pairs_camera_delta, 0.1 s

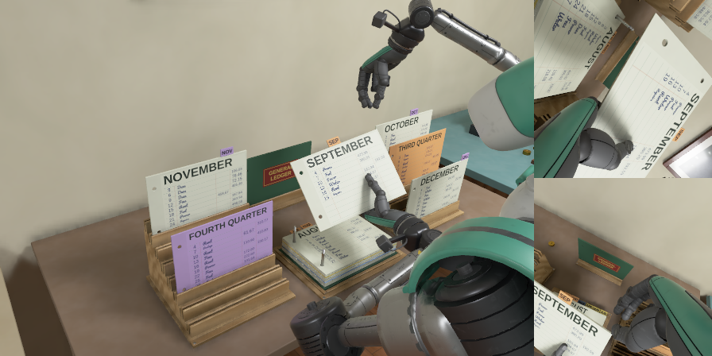R 249 -180 1084, -6 98 18, -52 -18 83, 12, tips 15 33 125, 23 61 126, 6 60 126, -10 42 64, -21 39 59. L 236 5 1071, -21 -93 32, 43 -38 -82, 0, tips 16 -41 123, 21 -55 126, 4 -52 125, -12 -50 120, -27 -49 109. Base. Camera 738, 2 -88 -48

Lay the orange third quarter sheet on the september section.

R: position x=+51 y=+4 z=+34 rotation rx=+10.2 ry=-1.4 rz=+1.9 grip=-1 thumb thumb_x=+0 thumb_y=+0 thumb_z=+0 index index_x=+0 index_y=+0 index_z=+0 middle middle_x=+0 middle_y=+0 middle_z=+0 ring ring_x=+0 ring_y=-1 ring_z=+1 little little_x=+0 little_y=+0 little_z=+0 | L: position x=+3 y=+13 z=+14 rotation rx=-8.3 ry=+1.7 rz=-4.4 grip=+1 thumb thumb_x=-1 thumb_y=-26 thumb_z=-13 index index_x=-1 index_y=+21 index_z=-10 middle middle_x=+0 middle_y=+8 middle_z=-4 ring ring_x=+0 ring_y=+2 ring_z=-1 little little_x=+0 little_y=+0 little_z=+0 | base forward=+0 left=+0 turn_left=+0.0
